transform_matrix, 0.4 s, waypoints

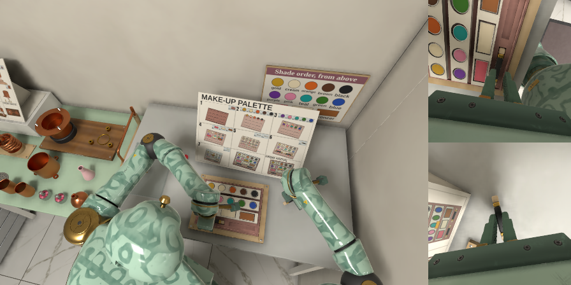R 571 -259 45, 19 -13 -97, -57 -82 0, 12. L 354 -31 53, 1 -1 -100, -95 -31 -1, 16. Base. Camera 192 -190 935, 43 29 -86, 49 -87 -5
right matrix: 0.801 -0.568 0.189 0.571 -0.552 -0.823 -0.131 -0.259 0.230 0.001 -0.973 0.045; gripper: 0.012
left matrix: 0.310 -0.951 0.008 0.354 -0.951 -0.310 -0.006 -0.031 0.008 -0.006 -1.000 0.053; gripper: 0.016
base: 0.000 0.000 0.000

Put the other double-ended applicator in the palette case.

right matrix: 0.775 -0.603 0.191 0.563 -0.589 -0.798 -0.132 -0.253 0.232 -0.011 -0.973 0.057; gripper: 0.007
left matrix: 0.234 -0.972 -0.001 0.356 -0.972 -0.234 -0.006 -0.019 0.005 0.003 -1.000 0.065
base: 0.000 0.000 -0.001
